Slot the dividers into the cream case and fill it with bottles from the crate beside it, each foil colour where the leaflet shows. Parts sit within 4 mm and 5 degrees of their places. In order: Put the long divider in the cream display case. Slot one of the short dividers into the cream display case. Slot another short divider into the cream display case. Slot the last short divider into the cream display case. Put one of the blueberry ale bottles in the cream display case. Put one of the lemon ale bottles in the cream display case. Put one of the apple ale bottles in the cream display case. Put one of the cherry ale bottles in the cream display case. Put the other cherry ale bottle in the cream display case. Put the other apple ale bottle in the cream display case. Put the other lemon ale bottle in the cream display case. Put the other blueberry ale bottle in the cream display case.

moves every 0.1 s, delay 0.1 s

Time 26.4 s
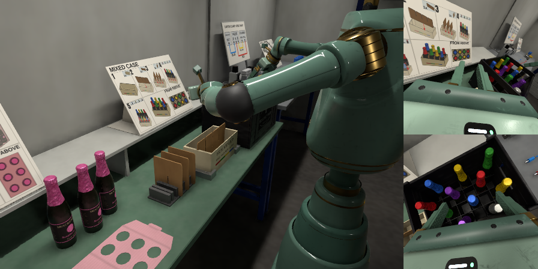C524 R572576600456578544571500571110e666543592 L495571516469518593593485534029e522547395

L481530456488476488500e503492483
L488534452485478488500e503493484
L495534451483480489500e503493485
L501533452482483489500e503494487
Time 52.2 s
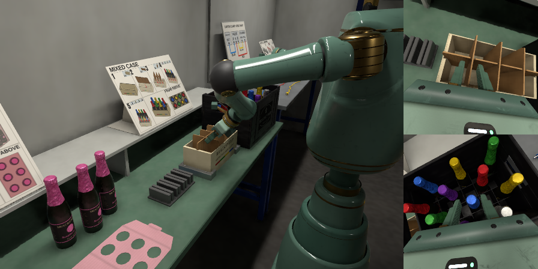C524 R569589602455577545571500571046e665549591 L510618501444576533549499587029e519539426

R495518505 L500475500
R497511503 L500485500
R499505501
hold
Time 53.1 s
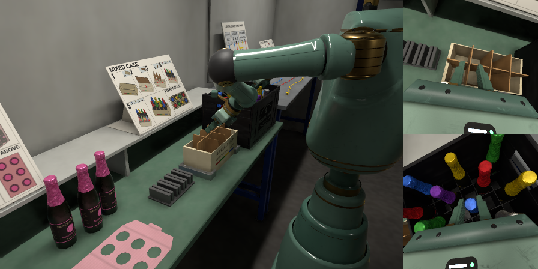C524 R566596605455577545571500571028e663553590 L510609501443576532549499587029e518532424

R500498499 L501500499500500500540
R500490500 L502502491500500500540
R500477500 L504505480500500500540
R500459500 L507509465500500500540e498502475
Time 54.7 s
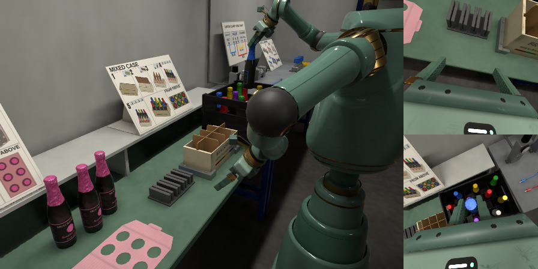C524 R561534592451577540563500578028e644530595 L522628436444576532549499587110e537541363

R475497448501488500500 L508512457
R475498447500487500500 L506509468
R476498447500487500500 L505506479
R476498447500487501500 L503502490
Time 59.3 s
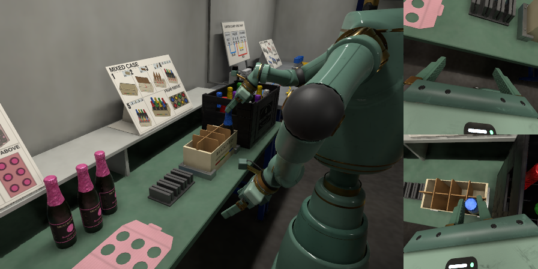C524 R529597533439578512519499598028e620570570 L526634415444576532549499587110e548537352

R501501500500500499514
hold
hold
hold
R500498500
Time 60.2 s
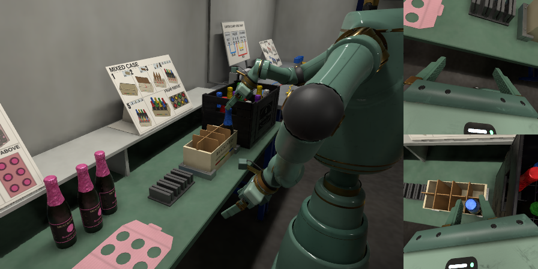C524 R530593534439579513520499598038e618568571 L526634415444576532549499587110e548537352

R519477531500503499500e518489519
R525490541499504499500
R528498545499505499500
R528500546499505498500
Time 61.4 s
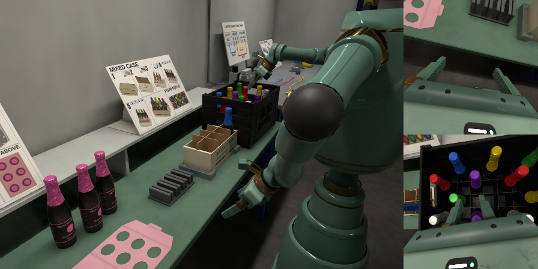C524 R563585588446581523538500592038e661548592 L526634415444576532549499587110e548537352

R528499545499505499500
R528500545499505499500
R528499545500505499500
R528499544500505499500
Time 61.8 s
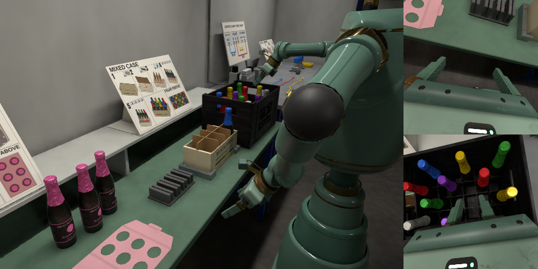C524 R575585608449582526546500589038e674538592 L526634415444576532549499587110e548537352

R526500541500505499500
R522500536500504499500
R516499527500503499500
R510499516
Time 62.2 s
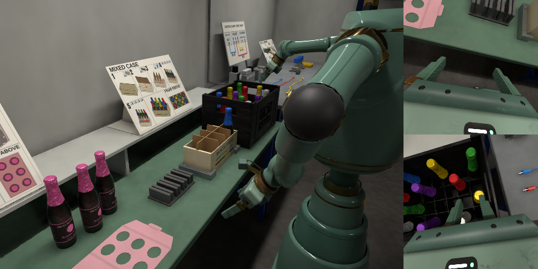C524 R584585624452583528550500586038e681531591 L526634415444576532549499587110e548537352

R506500508500501500500
hold
hold
hold
hold
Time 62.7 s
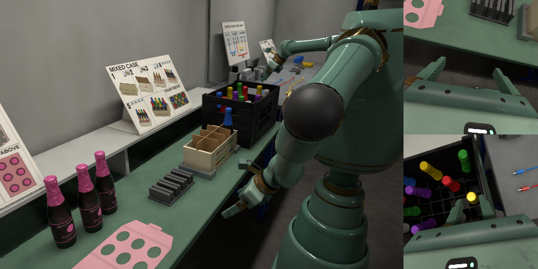C524 R587585628453583529552500585038e682530591 L526634415444576532549499587110e548537352

hold
R499499499
hold
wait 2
R498506501
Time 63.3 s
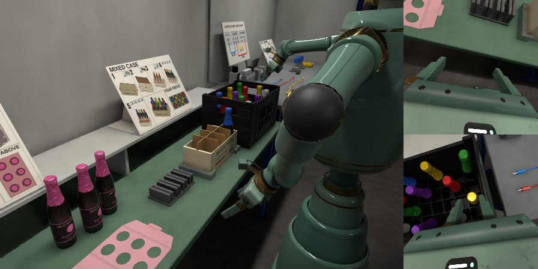C524 R587585628453583529552500585038e682530591 L526634415444576532549499587110e548537352

R495512503
R493517505
R493520506501500501500
R494517505
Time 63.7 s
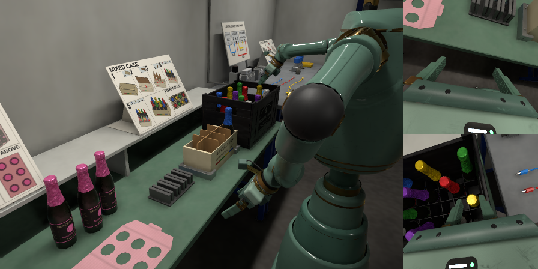C524 R585591629453583529552500585038e680534591 L526634415444576532549499587110e548537352

R496511503
R498506501
hold
hold
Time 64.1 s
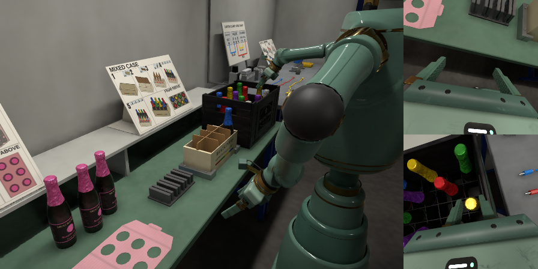C524 R583595631452583529552500585038e677537591 L526634415444576532549499587110e548537352

R500499500500499500462
hold
hold
hold
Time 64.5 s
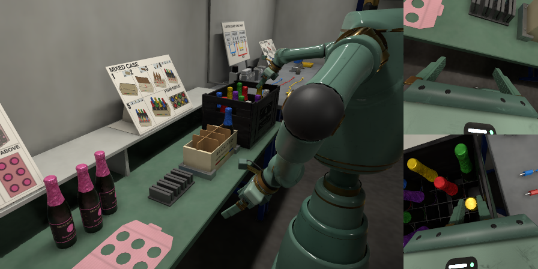C524 R583595631452583529551500586028e677538591 L526634415444576532549499587110e548537352

R500498500
R500489500
R500477500
R499459500
R500446499
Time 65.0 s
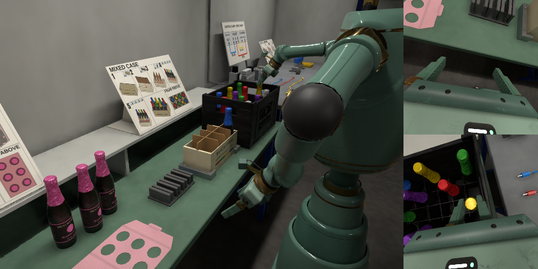C524 R583589631452583528551500586028e677536592 L526634415444576532549499587110e548537352

R500440500
R499441500
R499441500
R499440500
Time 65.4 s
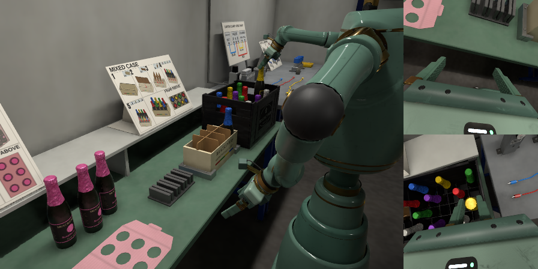C524 R583565631452583528551500586028e678531592 L526634415444576532549499587110e548537352

R499440500
R497442497
R492450484500499501500
R486461470500497501500
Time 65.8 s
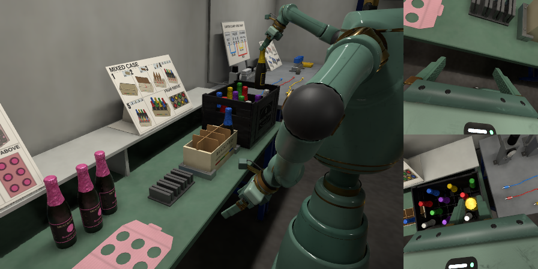C524 R583541629452583528551500586028e671529594 L526634415444576532549499587110e548537352

R480476457500495501500
R477488449500494501500
R476496447500494501500
R476498447501494500500
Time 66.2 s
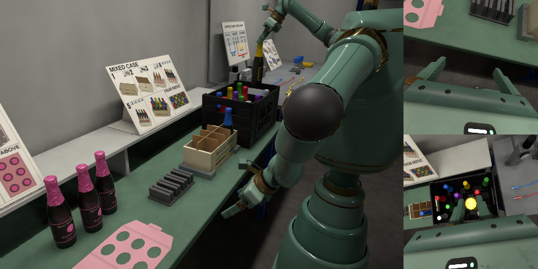C524 R574533611450583525545500589028e663528596 L526634415444576532549499587110e548537352

R477498447500494500500
R477498446500494501500
R477498446500494501500
R478498447500494500500
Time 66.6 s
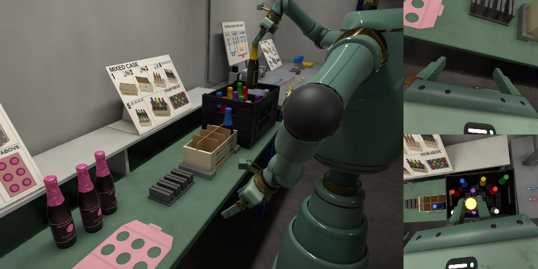C524 R564533588448583521537500593028e651528596 L526634415444576532549499587110e548537352

R477497447500494500500
R477498448500494501500
R478498448500494500500
R479498448500494500500
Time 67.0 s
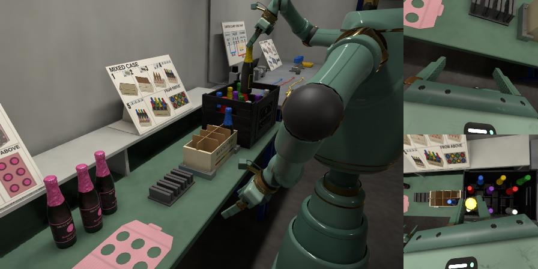C524 R553533565446583516529500596028e635525594 L526634415444576532549499587110e548537352

R478498447500494500500
R478498447500494500500
R478498447500494500500e458493476
R478499448500494501500
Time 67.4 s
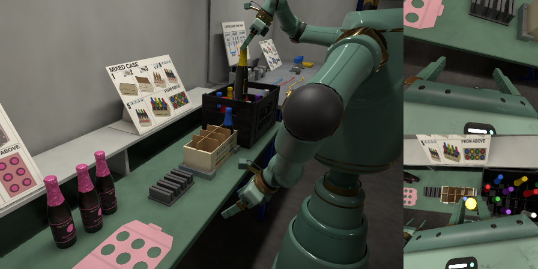C524 R543533542446583512520500598028e617520587 L526634415444576532549499587110e548537352

R479504449500494501500
R480511452500495500500
R484524462500496500500
R490537473499497500500e484533483
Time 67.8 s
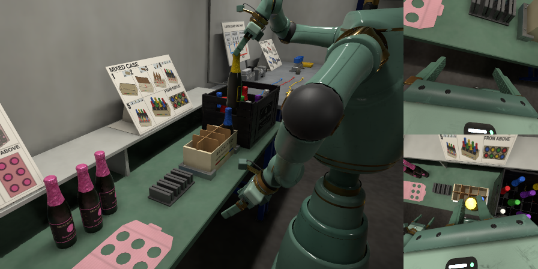C524 R534537520445583507512499599028e600520574 L526634415444576532549499587110e547537352

R496543486499498500500e495540492
R499543495500499500500
R501533500
R502522500
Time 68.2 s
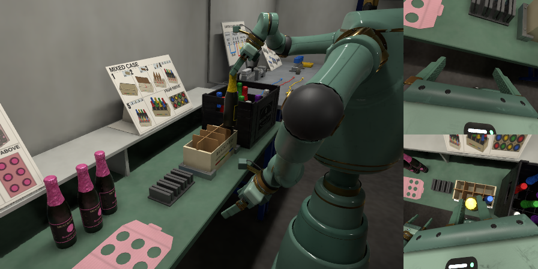C524 R531555514444583506510500599028e596534569 L526634415444576532549499587110e548537352

R502510501
hold
hold
hold
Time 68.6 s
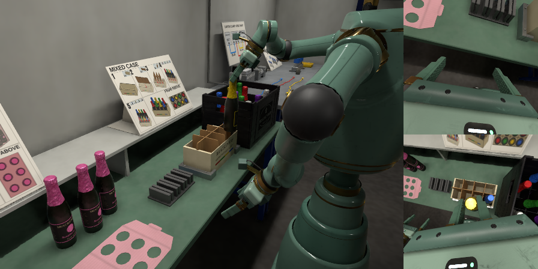C524 R531560515445583506510500599028e598539570 L526634415444576532549499587110e548537352

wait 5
R501503499500500500504
R500509498
R499513499
R497513502
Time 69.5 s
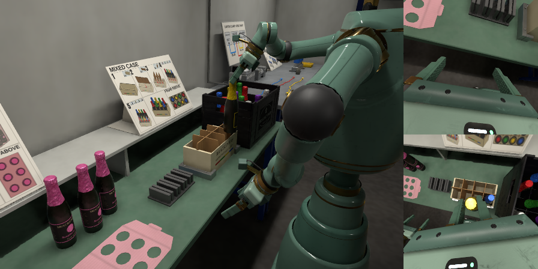C524 R531561514445583506510500599028e598541569 L526634415444576532549499587110e548537352

R493509505
R489503508
R487500508
R487499508
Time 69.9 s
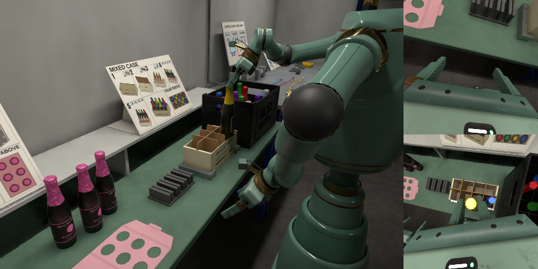C524 R528567516445583506510500599028e599545569 L526634415444576532549499587110e548537352

R490500506
R493501505
R497503502
R500507500e503510498
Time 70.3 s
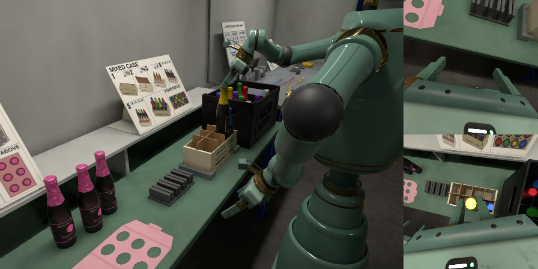C524 R523568519445583506510500599028e598546568 L526634415444576532549499587110e548537352

R502512499e504513498
R502518499
R502526500500499500500
R502533500
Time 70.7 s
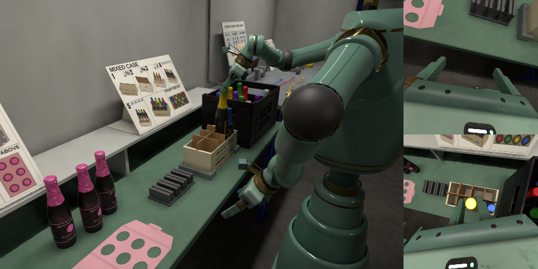C524 R522574519445583506511500599028e600551567 L526634415444576532549499587110e548537352

R502535499
R502533499
R502527500
R502521500
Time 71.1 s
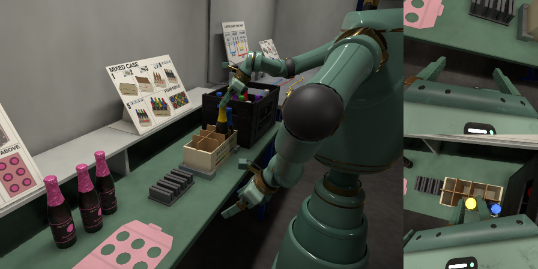C524 R522589519445583506510500600028e604559566 L526634415444576532549499587110e548537352

R501514500
R501509500
hold
hold
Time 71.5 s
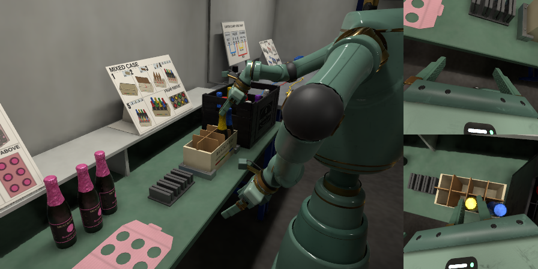C524 R522596519444583506510500600028e606563565 L526634415444576532549499587110e548537352

hold
R500502499500500500514
hold
R501501500
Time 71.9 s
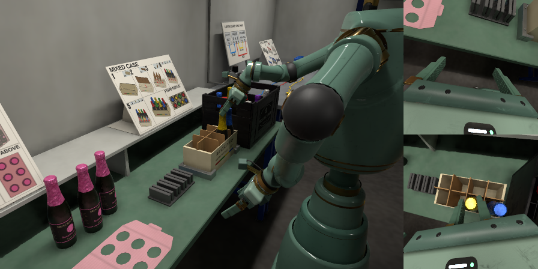C524 R522596519444583506510500600028e606563565 L526634415444576532549499587110e548537352

hold
R500498500
R500490500
R501480502500500500496
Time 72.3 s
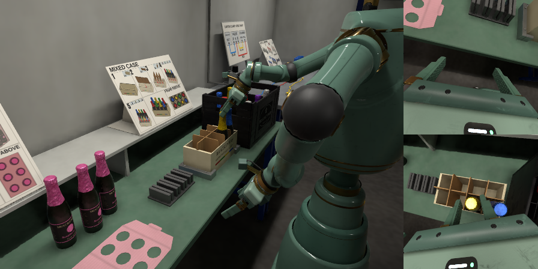C524 R522597519444583506510500600042e606563565 L526634415444576532549499587110e548537352

R504473513500502500500
R508471527500503500500
R512481541500504499500
R515492550500505499500e528495525
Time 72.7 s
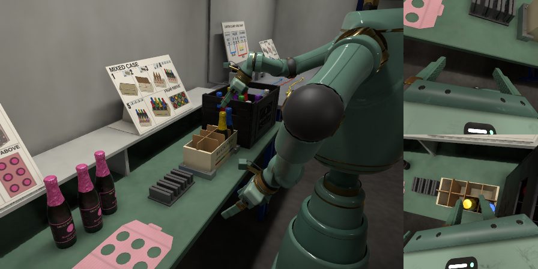C524 R524586525444583507512500599038e607557570 L526634415444576532549499587110e548537352

R516498553500505500500
R517500553500506500500
R516500553500506500500
R516501553500505500500
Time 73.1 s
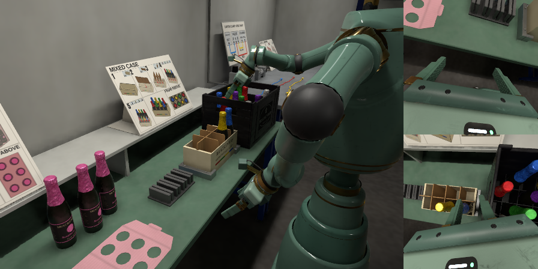C524 R531584547445583511520500598038e620555580 L526634415444576532549499587110e547537352

R516500554500505500500
R517500553500506500500
R517500552500506500500
R516500553500506500500
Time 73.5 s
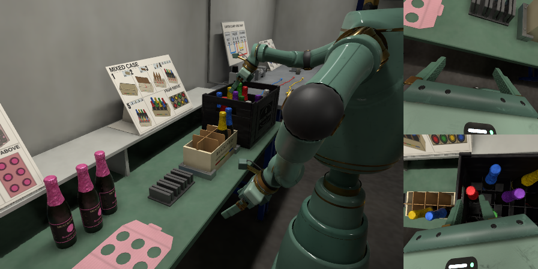C524 R537584568446583515526500596038e635552588 L526634415444576532549499587110e547537352

R516499553500506500500
R516500553500505500500
R517500553500505500500
R517499553500506500500
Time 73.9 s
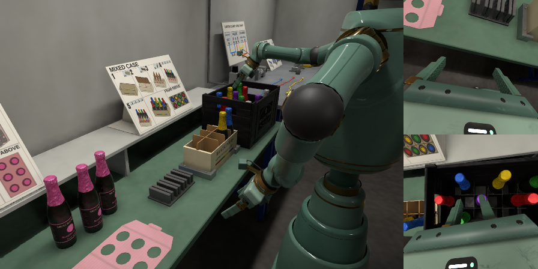C524 R545585594448583519535500593038e646548592 L526634415444576532549499587110e547537352

R516499553501506500500
R516500553501506501500
R516500552500505501500
R517499552500505500500
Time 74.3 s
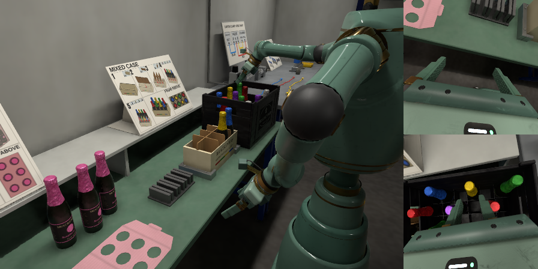C524 R552585618449583524543501590038e652545593 L526634415444576532549499587110e547537352

R515499549501505500500
R513499543501505500500
R510499532500504500500
R506499520
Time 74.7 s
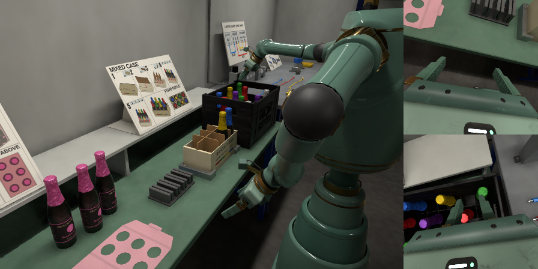C524 R559585639451583527550501587038e651543593 L526634415444576532549499587110e547537352

R503499509501501500500
R501499503501501500500
hold
R500500499
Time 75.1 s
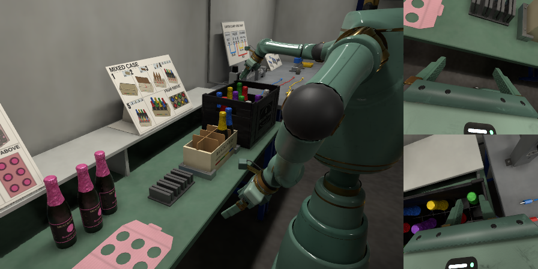C524 R560585645452583528551501586038e650543593 L526634415444576532549499587110e547537352

R500501499
R498506501
R495511503
R493517504
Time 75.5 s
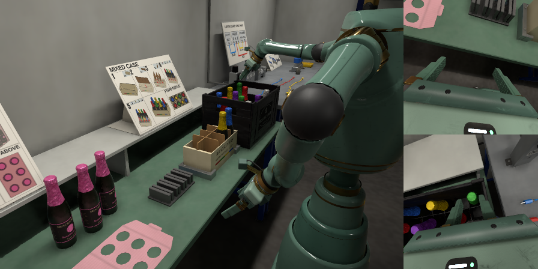C524 R560586645452583528552501586038e650544593 L526634415444576532549499587110e547537352

R492519505
R493517504
R495511503
R498505502
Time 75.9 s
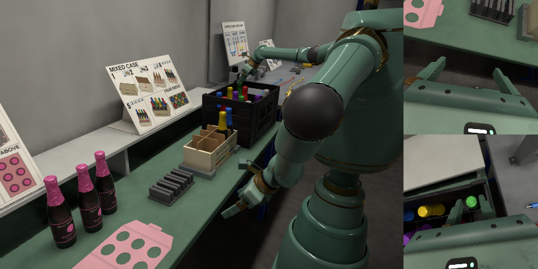C524 R557594647452583528552501586038e644547592 L526634415444576532549499587110e547537352

R500501501
hold
hold
R500499499501500500462
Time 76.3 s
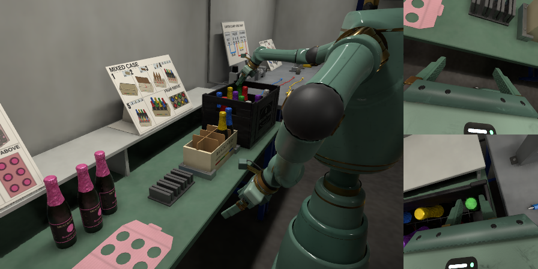C524 R556595647452583528552501586038e643548591 L526634415444576532549499587110e547537352

hold
hold
hold
R500498500
R500490500
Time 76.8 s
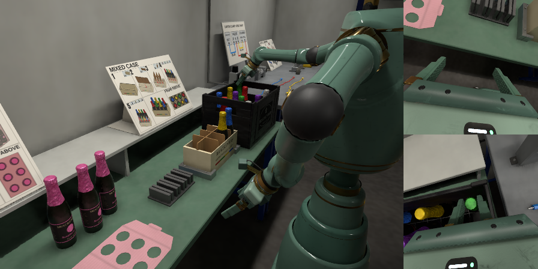C524 R556595647452583529552500586030e643548591 L526634415444576532549499587110e547537352

R500478500
R500459500500500501500
R500446500
R500440500
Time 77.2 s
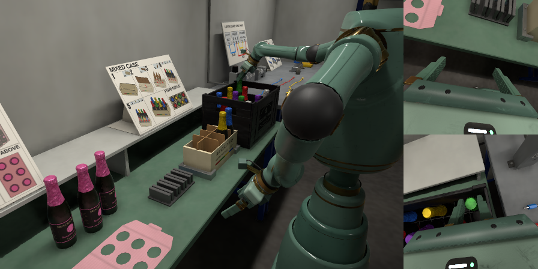C524 R556589647452583529552500586030e644544592 L526634415444576532549499587110e547537352

R500440500
R500441500
R499441500
R499440499
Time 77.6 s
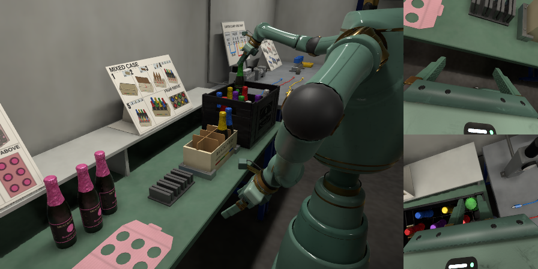C524 R556562647452583528551500586030e642535594 L526634415444576532549499587110e547537352

R499442496
R496449483500499501500
R493460468500497501500
R490476455501495501500
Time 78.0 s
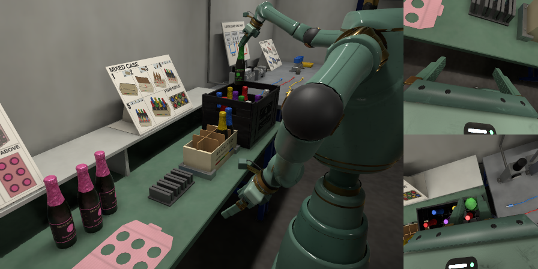C524 R555539644452583528551501586030e637526594 L526634415444576532549499587110e547537352

R488489447501495500500
R487497443500494500500
R487498443499494500500
R488499444499494500500
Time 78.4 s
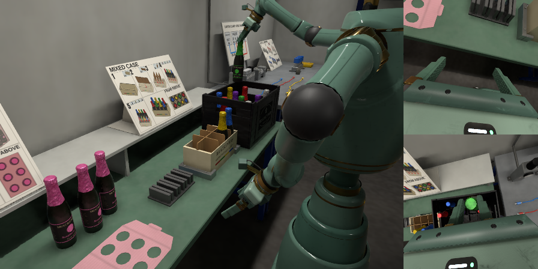C524 R550532623449582525545500590030e639525595 L526634415444576532549499587110e547537352

R488499443500494500500
R488499442500494500500e491497498
R488498442500493500500e488496497
R488499442500493500500e485495496
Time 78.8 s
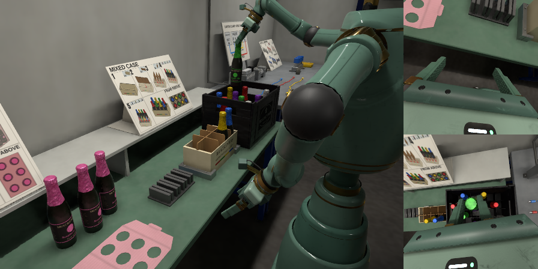C524 R546533602448583521538500593030e636525594 L526634415444576532549499587110e547537352

R488499443500494501500
R489499443499494500500
R489498443500494500500
R488498443500494500500
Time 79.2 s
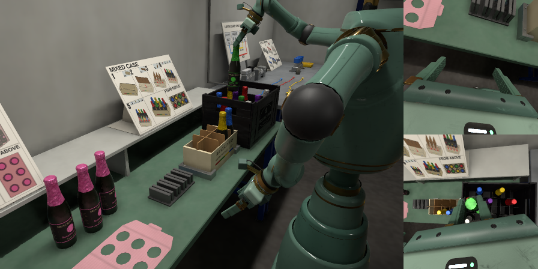C524 R540533575446583515528500596030e628522592 L526634415444576532549499587110e547537352

R488498444500494500500
R489498444500494500500
R489497445500494501500
R489498445500494501500
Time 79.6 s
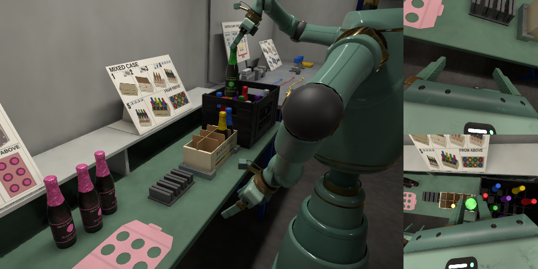C524 R534533550445583511520500598030e615519586 L526634415444576532549499587110e547537352

R489498444500494500500
R489498444500494500500
R489498445500494500500
R490504446500494500500
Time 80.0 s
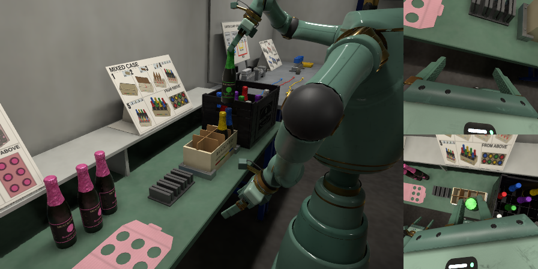C524 R529533529445583506512500599030e601515575 L526634415444576532549499587110e547537352

R491511449500495500500e474506470
R493525460500496500500
R495537472500497501500
R498543486
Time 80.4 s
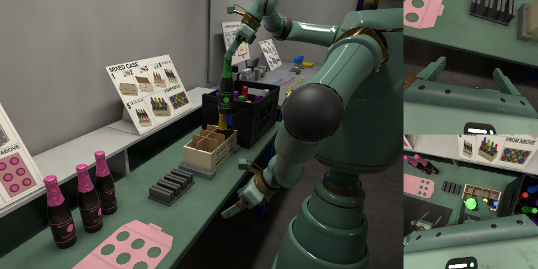C524 R524539504445583502503500600030e590517562 L526634415444576532549499587110e547537352

R501543496500499500500
R502533500
R502521501
R502509501
